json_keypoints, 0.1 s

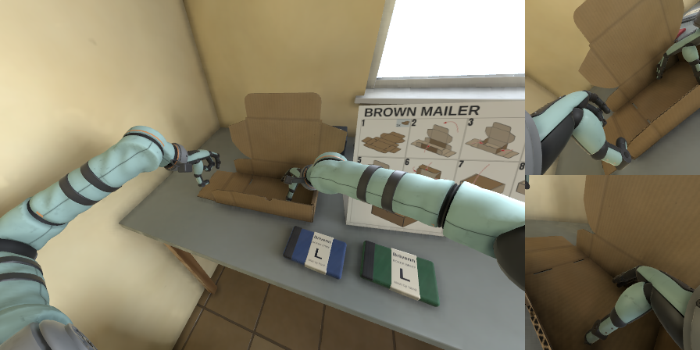R 587 221 28, -20 43 -88, 88 47 2, 81, tips 13 -11 103, 18 88 105, 3 90 105. L 486 397 121, 11 -16 -98, -99 -14 -9, 31, tips 13 -9 91, 13 -70 92, 5 -37 62. Base. Head 29 28. Camera 214 46 458, 63 42 -65, 46 -88 -13
{"right": {"points": [611.4, 169.7, 133.4, 543.0, 197.4, 26.3, 632.0, 244.2, 28.8], "thumb": [12.8, -10.6, 103.2], "index": [17.5, 88.0, 104.6], "middle": [3.0, 89.8, 105.4]}, "left": {"points": [472.6, 416.1, 238.3, 460.3, 393.5, 118.4, 510.8, 400.5, 122.8], "thumb": [13.2, -9.4, 90.8], "index": [13.1, -69.6, 91.6], "middle": [5.2, -36.8, 62.0]}, "base": [0.0, 0.0, 0.000], "head": [0.499, 0.480]}

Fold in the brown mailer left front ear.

{"right": {"points": [612.3, 173.1, 123.1, 544.3, 201.0, 15.8, 633.2, 247.6, 18.6], "thumb": [13.2, -10.6, 103.0], "index": [17.6, 88.7, 104.0], "middle": [3.1, 90.0, 105.3]}, "left": {"points": [472.3, 415.9, 238.5, 460.0, 393.3, 118.6, 510.6, 400.4, 123.0], "thumb": [13.1, -9.2, 90.7], "index": [13.1, -69.7, 91.6], "middle": [5.8, -36.9, 62.2]}, "base": [0.1, -0.2, 0.000]}
